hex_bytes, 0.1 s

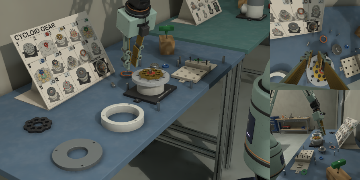R -25 531 1346, -12 93 34, 81 -11 58, 26. Base. Camera 653, -1 44 90, 100 2 0

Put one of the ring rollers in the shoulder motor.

8487AC8317DA88F87EDA9800800800
